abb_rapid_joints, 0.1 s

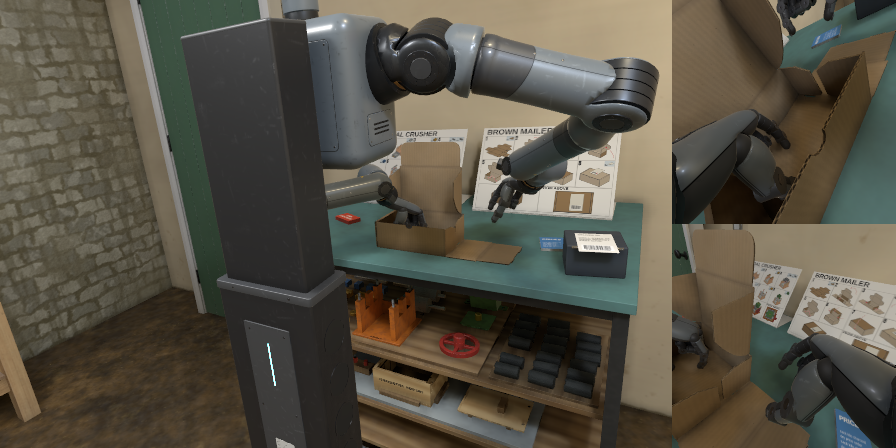R joints 21 74 -55 109 69 -13 30, 527 -220 103, -1 48 -88, 96 25 13, 33, tips 17 12 123, 27 80 125, 6 44 75, -13 40 66. L joints 5 12 -40 97 6 -56 12, 492 16 19, 0 0 -100, -84 54 0, 27, tips 15 -15 123, 26 -73 124, 6 -44 67, -13 -42 59. Torso joints 760. Base. Camera -665 -506 482, 79 53 -30, 53 -84 -10
T_ROB_R: MoveAbsJ [20.6,73.6,-54.6,109.4,68.7,-13.2,29.6], vmax, fine, tool0;
T_ROB_R: g_MoveTo 33.1;
T_ROB_R: Set_thumb [16.9,12.3,123.4];
T_ROB_R: Set_index [26.6,79.9,124.8];
T_ROB_R: Set_middle [5.6,43.9,74.9];
T_ROB_R: Set_ring [-13.1,40.3,66.4];
T_ROB_L: MoveAbsJ [4.8,12.4,-40.2,97.0,5.8,-56.3,11.6], vmax, fine, tool0;
T_ROB_L: g_MoveTo 26.9;
T_ROB_L: Set_thumb [15.3,-15.2,123.4];
T_ROB_L: Set_index [25.9,-73.1,124.1];
T_ROB_L: Set_middle [5.6,-44.1,67.0];
T_ROB_L: Set_ring [-13.4,-41.9,59.3];
Set_torso [760.0];
Set_base [0.0,0.0,0.0];

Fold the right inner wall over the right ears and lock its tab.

T_ROB_R: MoveAbsJ [17.1,69.9,-45.2,108.7,74.0,-24.9,11.9], vmax, fine, tool0;
T_ROB_R: g_MoveTo 32.8;
T_ROB_R: Set_thumb [16.8,12.1,123.4];
T_ROB_R: Set_index [26.7,79.6,124.8];
T_ROB_R: Set_middle [5.6,44.0,74.9];
T_ROB_R: Set_ring [-13.4,40.9,65.8];
T_ROB_L: MoveAbsJ [4.4,12.3,-40.6,94.2,5.5,-53.7,11.4], vmax, fine, tool0;
T_ROB_L: g_MoveTo 11.9;
T_ROB_L: Set_thumb [17.3,-23.8,123.1];
T_ROB_L: Set_index [25.9,-70.4,124.1];
T_ROB_L: Set_middle [5.6,-44.1,66.9];
T_ROB_L: Set_ring [-13.5,-41.2,60.1];
Set_torso [758.4];
